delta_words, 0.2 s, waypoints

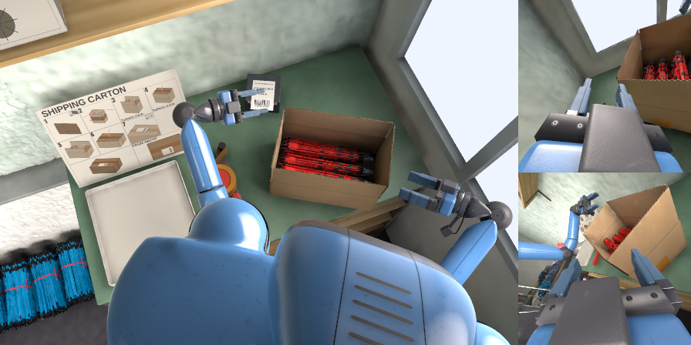R 405 1159 423, -87 21 45, 49 56 67, 94. L 5 1154 681, 93 18 31, 17 54 -82, 47. Base. Camera 1416, 0 93 37, 100 0 0

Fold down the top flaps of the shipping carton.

R left 1 down 19 L down 19 near 1 B500500500
